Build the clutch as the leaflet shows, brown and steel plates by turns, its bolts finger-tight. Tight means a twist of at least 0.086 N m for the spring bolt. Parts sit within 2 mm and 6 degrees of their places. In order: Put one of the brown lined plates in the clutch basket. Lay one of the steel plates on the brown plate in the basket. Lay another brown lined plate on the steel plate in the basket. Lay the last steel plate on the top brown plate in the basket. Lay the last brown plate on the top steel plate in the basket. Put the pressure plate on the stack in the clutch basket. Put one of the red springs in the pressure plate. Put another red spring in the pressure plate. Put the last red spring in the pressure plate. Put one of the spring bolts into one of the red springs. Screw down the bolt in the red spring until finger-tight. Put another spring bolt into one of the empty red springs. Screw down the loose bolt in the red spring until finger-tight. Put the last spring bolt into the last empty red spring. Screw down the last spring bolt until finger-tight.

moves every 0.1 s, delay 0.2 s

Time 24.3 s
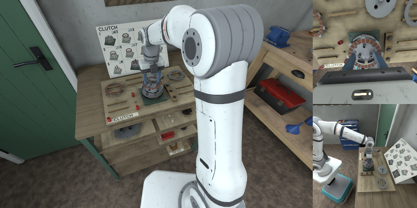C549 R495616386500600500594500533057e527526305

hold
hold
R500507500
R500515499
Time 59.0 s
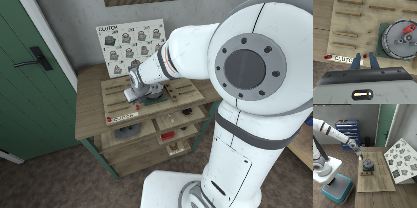C549 R476627362477591534583500555027e531517281

hold
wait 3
R501505500
R501511500
R500515500
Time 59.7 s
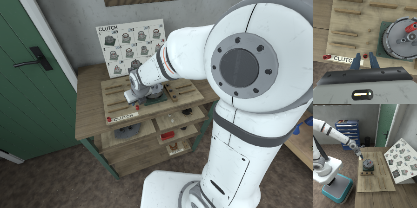C549 R476627362477591534583500555027e530517282

R500514500
R500509500
R500505500
hold
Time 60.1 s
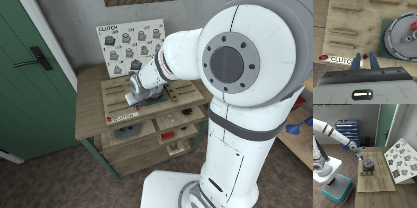C549 R476632362477591534583500555027e528518284

hold
hold
R500499500500500500485
hold
hold
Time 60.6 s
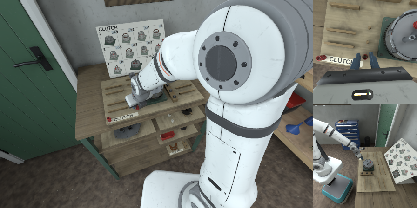C549 R476634362477591534583500555027e528519285

hold
hold
hold
hold
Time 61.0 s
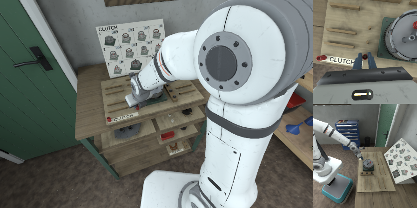C549 R476633362477591534583500555016e528519285

hold
R500491500
R501482500
R504474505
R508472511
R514470521
R520469527
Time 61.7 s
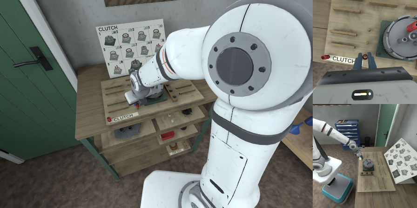C549 R476628363477591534583500555016e530517282

R523467532
R523467533
R520472529
R517481523
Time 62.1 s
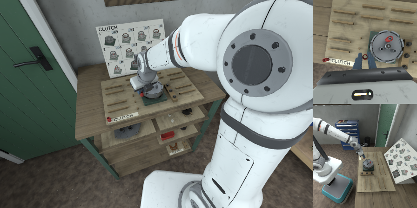C549 R482617371477591534583501555016e534517281

R511496515
R506509508
R502511503
R500506501
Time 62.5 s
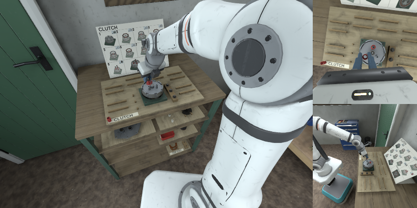C549 R490607382477591534583500555016e535517284

R500501500
hold
hold
hold
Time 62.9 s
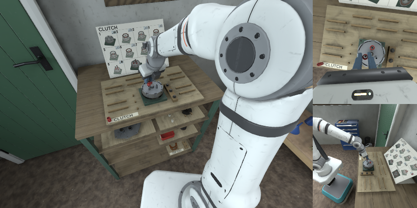C549 R490610383477591534583500555016e534518285

hold
R500504499
R501507499
R501509499
R500507500
R500504500
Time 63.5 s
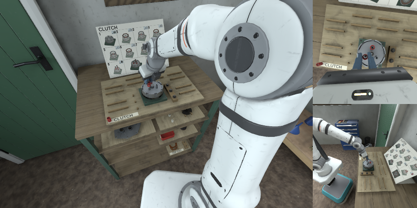C549 R490612383477591534583500555016e534518286

R500502500
hold
hold
hold
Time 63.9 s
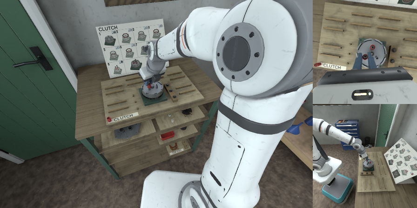C549 R491614383477591534583500555016e534518286

R500504500
R500508500
R500510500
R500508500
hold
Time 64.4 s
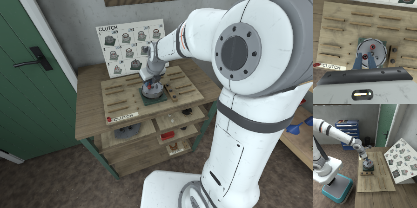C549 R491616383477591534583500555016e534518287

hold
R500500500
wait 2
R500500500500500500510
R500500500500500500507
hold
